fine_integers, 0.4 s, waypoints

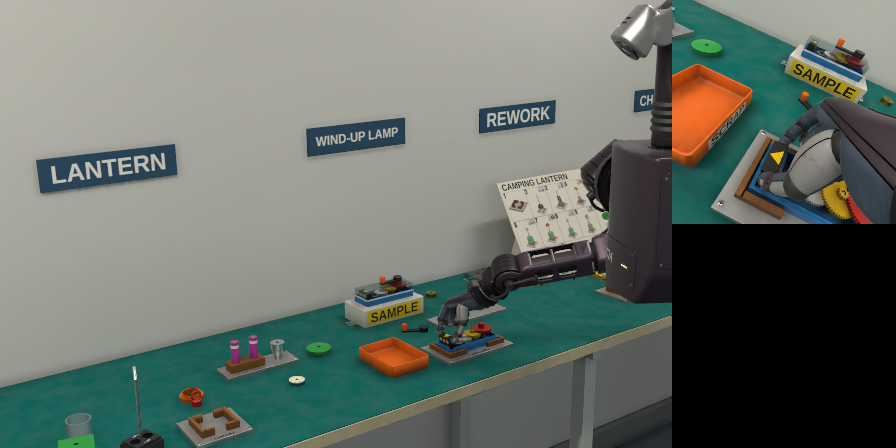R 303 -488 44, 33 18 -93, 51 -86 2, 19, tips 14 17 104, 13 61 105, 5 38 53, -8 36 47, -18 35 43. Base. Camera 568 1163 737, -2 -97 -25, -100 2 -3
30289,-48789,4388,-28937,-7983,-5748,1920,1442,1732,10442,1331,6062,10535,536,3763,5297,-819,3599,4714,-1821,3471,4252,0,0,0

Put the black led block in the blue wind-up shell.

30194,-48898,4536,-28938,-7954,-5681,377,1410,3148,10139,1384,4617,10208,538,3767,5292,-827,3617,4711,-1756,3378,4330,-87,-22,-3
